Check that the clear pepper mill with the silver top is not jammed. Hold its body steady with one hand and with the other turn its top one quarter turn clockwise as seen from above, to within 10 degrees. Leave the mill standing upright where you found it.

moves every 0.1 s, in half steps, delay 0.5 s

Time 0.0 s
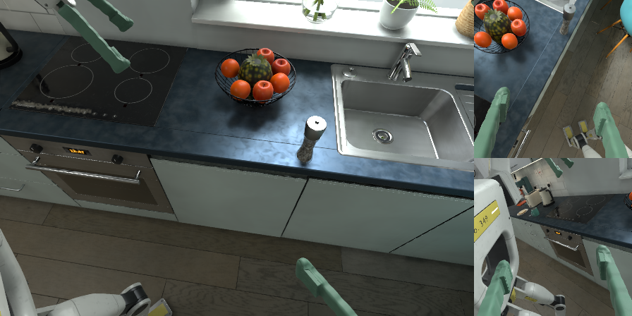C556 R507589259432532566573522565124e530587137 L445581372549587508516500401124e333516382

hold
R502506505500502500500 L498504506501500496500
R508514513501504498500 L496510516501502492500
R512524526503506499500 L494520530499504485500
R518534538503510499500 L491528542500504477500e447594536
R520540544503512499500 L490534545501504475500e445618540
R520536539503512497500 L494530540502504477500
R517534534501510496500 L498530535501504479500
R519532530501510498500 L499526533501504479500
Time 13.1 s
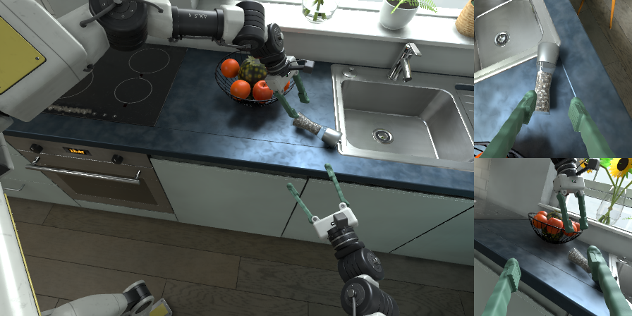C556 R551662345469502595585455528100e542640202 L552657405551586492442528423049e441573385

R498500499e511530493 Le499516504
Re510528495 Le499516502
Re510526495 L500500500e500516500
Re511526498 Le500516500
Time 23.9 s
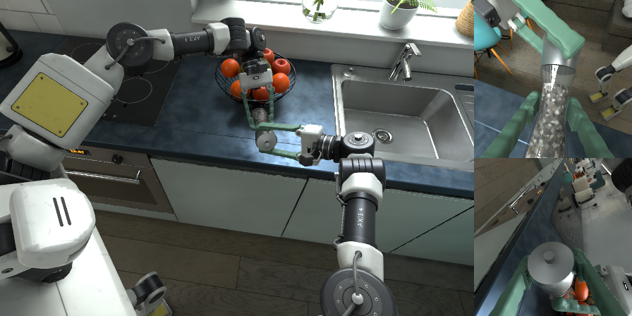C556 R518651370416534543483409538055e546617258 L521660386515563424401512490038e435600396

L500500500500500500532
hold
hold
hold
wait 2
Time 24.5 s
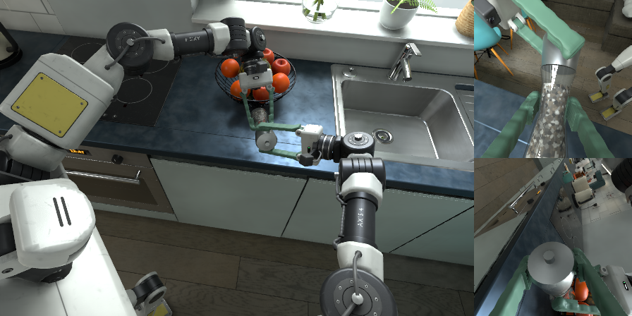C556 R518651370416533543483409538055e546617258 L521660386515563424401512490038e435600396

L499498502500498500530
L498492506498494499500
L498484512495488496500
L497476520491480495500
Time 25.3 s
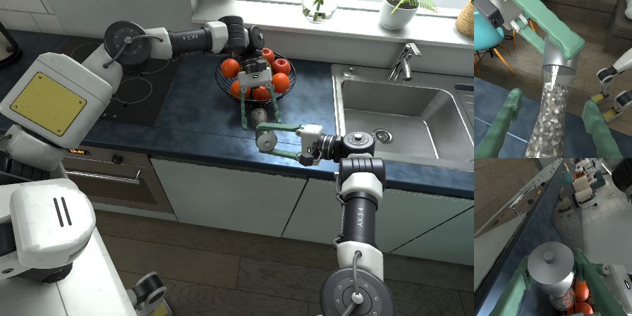C556 R518651370416534543483409538055e546617259 L521658387520562424402513485100e432599398

R528494510481520512500 L492480516488474493500
R528494510480522514500 L495500496488474493500
R530496511480524514500 L502516482489474494500
R530494511480524514500 L512522479490472492500
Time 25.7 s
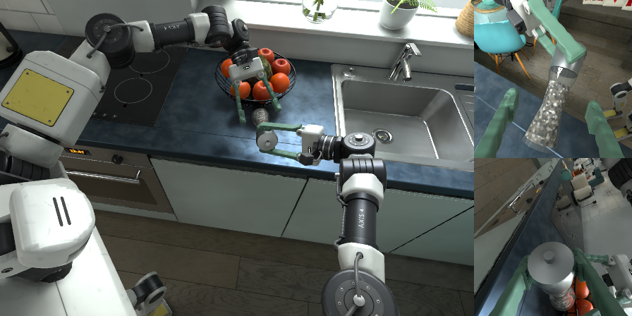C556 R519651371417533544486410541055e546617258 L520652392535556425407515468100e422600405

R533494510480522514500 L518526479490472492500
R533494510480522514500e508490490 L519528482488474491500
R532496512480522514500 L523528483488474491500
R530496511480524514500 L524528485488472493500
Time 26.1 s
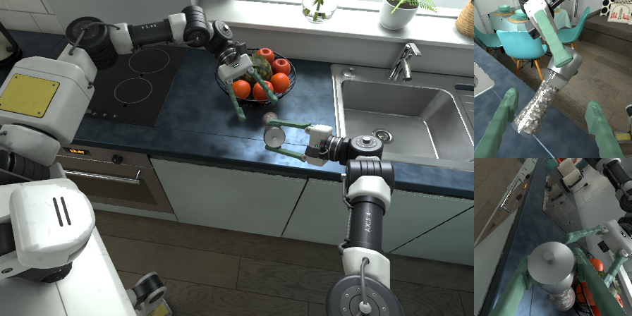C556 R526650373422533553505418557055e548618255 L519651393554546430417516446100e401610415

R530496511480524514500 L524528485488472493500
R530494511480524514500 L526528486490474492500
R532496512481524512500 L528526487490474492500
R533500510481522512500 L529526489490472492500
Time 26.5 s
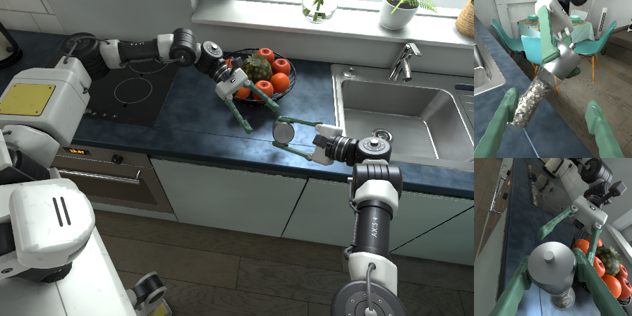C556 R532650375427534559521429567055e548616254 L523656389569539439429515431100e393620418

R533500510478522513500 L531526492490472492500
R530498511478524513500 L531526492488474493500
R530498511480524514500 L530524494488474491500
R530500511480522514500 L532524494490472492500
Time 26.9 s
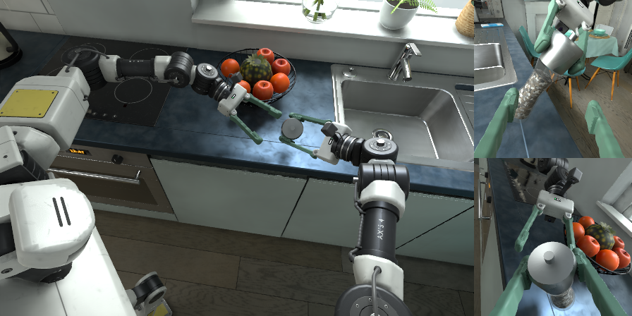C556 R539649378435537566541444572055e549615252 L529662386582531451446512417100e388630419

R530504511478522513500 L529522496491474495500
R531504509478524513500 L526520499491478495500
R531506509478524513500 L520516497493482495500
R530508511479522511500 L514510497495488496500
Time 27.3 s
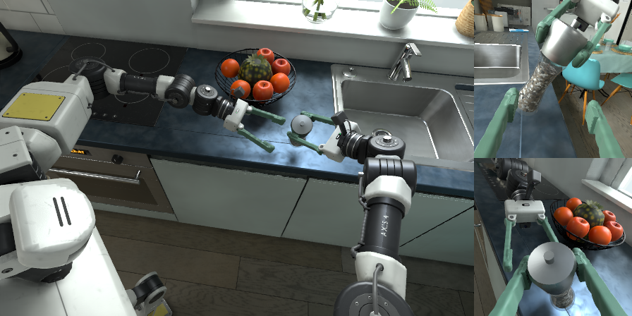C556 R546649380443542571559461571055e548613253 L536667385592523467465507407100e388639418

R524512509481522512500 L507504498497494497500
R519516507483520511500
R511516504487516508500
R506512502490510505500
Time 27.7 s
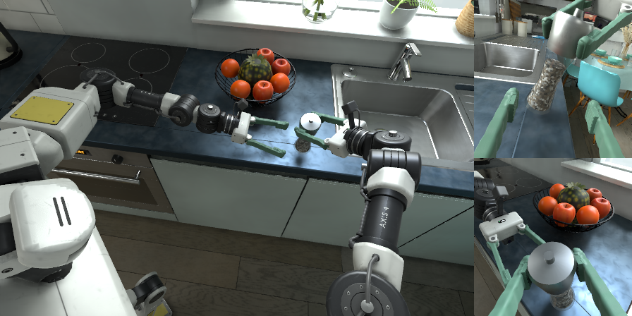C556 R553650383450548572574480564055e546611256 L542672384597518483482501402100e392647416

R503504499495504502500
R500500500497502501500 L500502500
hold
hold
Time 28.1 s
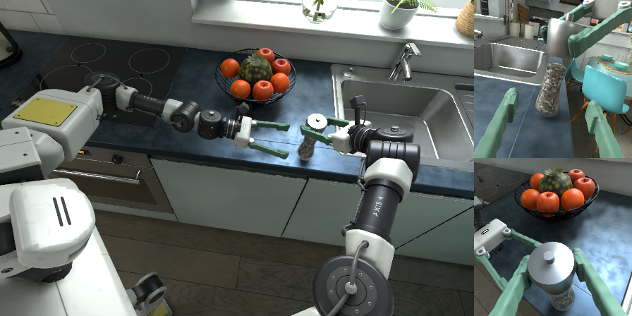C556 R558653384457554572584496553055e542610262 L543673384598515487486500401100e394650415

hold
R500500500 L513500498
R500502500 L529504496
R501506498 L546506491
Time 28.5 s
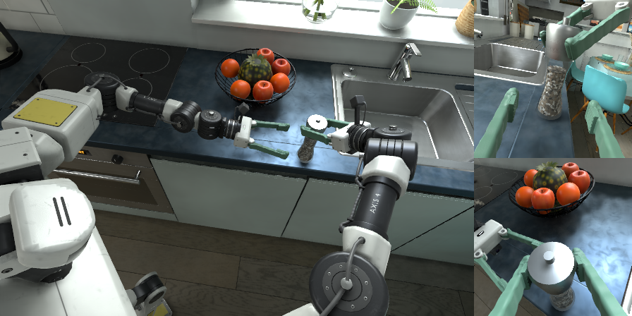C556 R558654384458556572586500550055e541610263 L543673384598515487486500401100e394650415

R501506498 L556508493500498500468
R500504500 L557508491
R500504500 L550508492
L541506493
R500502500 L532506494
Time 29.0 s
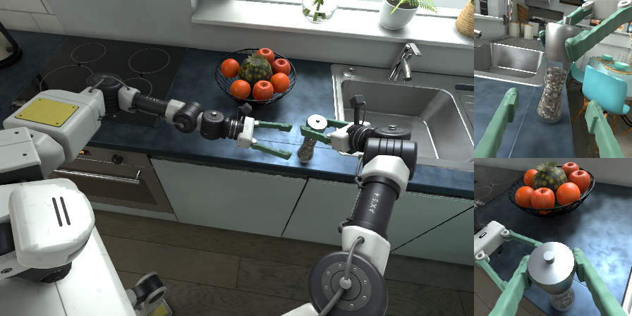C556 R558654385458556572586500550055e541610263 L546674383598515486486500401100e397651414

L522504497
L513502498
hold
hold
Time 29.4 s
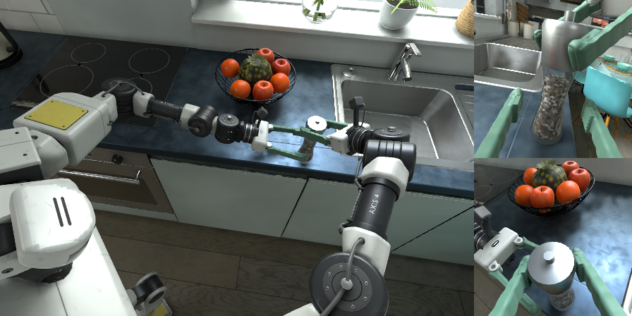C556 R558656384458556572586500550055e541611263 L558676382598515487487500401081e409653411

hold
L500500500500500500460
L500500500500500500460
L500500500500500500460
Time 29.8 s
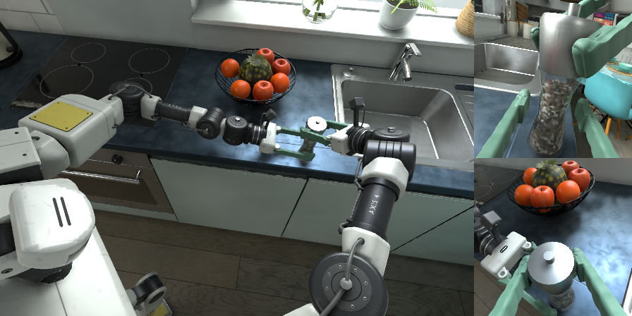C556 R558656384458556572586500550055e541611263 L564677381598515487487500401068e414654409

L500500500500500500460
L500500500500500500460
L500500500500500500460
hold
hold
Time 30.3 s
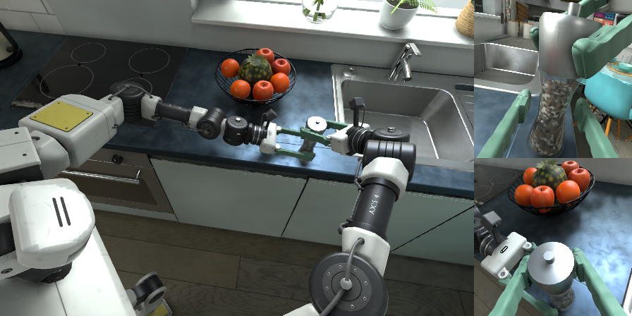C556 R558656384458556572586500550055e541611263 L564677381598515487487500401061e414654408

hold
Re495504507
hold
Re489506513
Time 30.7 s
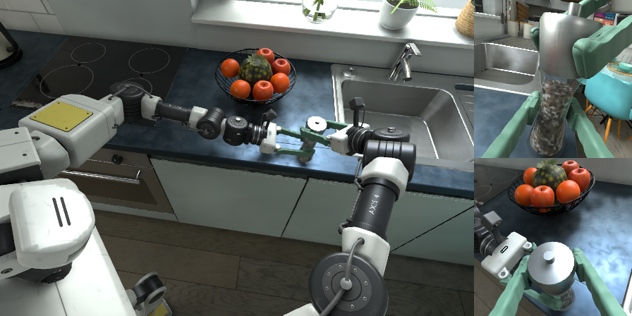C556 R558656384458556572586500550055e541611263 L564677381598515487487500401035e414654408

R500502500500502500500
R499502502500510500500
R502504501500518500500
R504504501500528500500 L500500500502500501500
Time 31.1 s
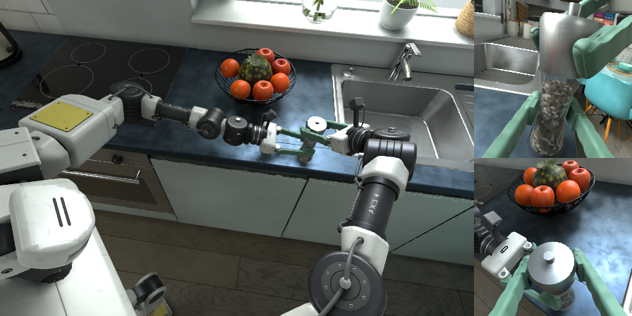C556 R558656384458556572586500550055e541612264 L564677381598515487487500401035e414654408

R506504502500534500500
R506504502500536500500
R506504502500538500500
R506502502500538500500
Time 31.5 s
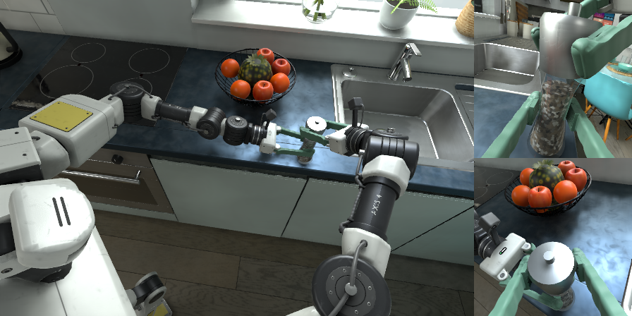C556 R558656385462556574589500546055e542612263 L564677381598515487487500401035e414654408

R506502500502538501500
R506502500502538501500
R506502500500538500500 L502500501
R506502500500538500500
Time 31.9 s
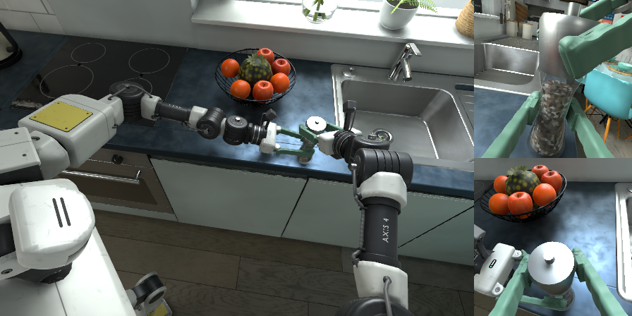C556 R559656385483556581598500521055e550615250 L564677381598515487486500401035e414654409

R506502500500538500500
R506502500500538500500
R506502500500540500500
R504502499500540500500
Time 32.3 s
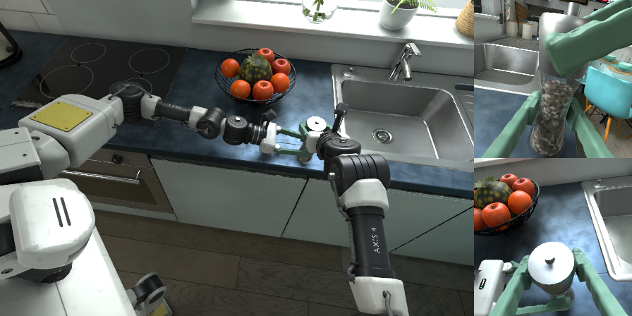C556 R560656385507556583600500492055e553617246 L564677381598515487486500401035e414654409

R504502499500540500500
R505502498500538500500
R503502497500538500500
R503502497498540499500
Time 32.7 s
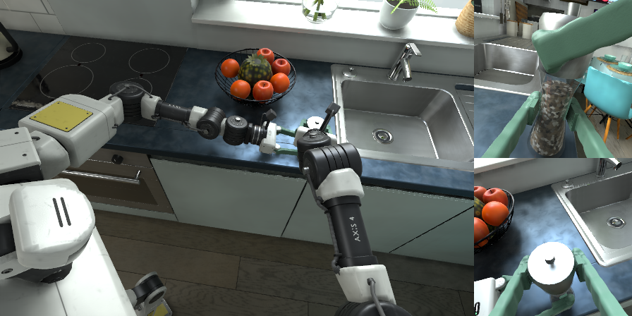C556 R561656384530556577593500463055e551616250 L564677381598515487487500401035e414654409

R503502499498540499500
R503504499500538500500
R503504497500534500500
R503502499500524500500
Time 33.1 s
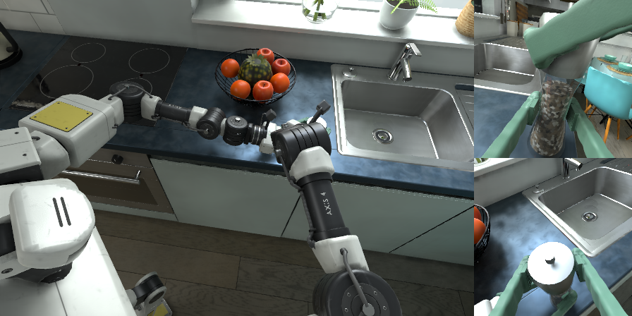C556 R562656384551556565578500438055e544614260 L564677381598515487487500401035e414654409

R501502498500514500500
hold
hold
R500504500498502499537 L502500501500500500535
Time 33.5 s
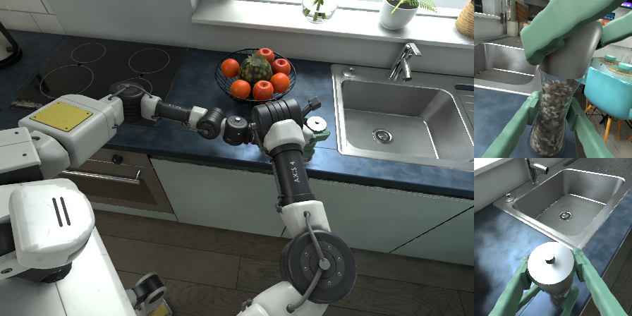C556 R563656383568556548558500418055e532613274 L564677381598515487487500401035e414654409

hold
hold
L501502498
hold
